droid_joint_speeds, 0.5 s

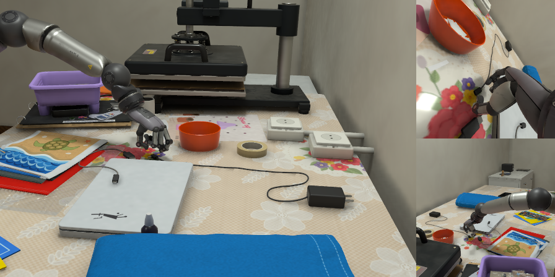R joints 115 -3 -56 79 47 -30 10, 531 -485 17, -4 -4 -100, 42 -91 1, 19, tips 14 17 90, 14 61 92, 5 36 62, -8 34 55. Torso joints 577. Camera 5 -1340 430, 59 72 -35, 78 -63 2

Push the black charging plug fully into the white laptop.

[-0.31, -0.06, -0.33, -0.28, -0.10, -0.46, 0.82, 0.77, 0.000, 0.000, 0.000, 0.000, 0.000, 0.000, 0.000, 0.000, 0.000, 0.000, 0.000, 0.000, 0.000]
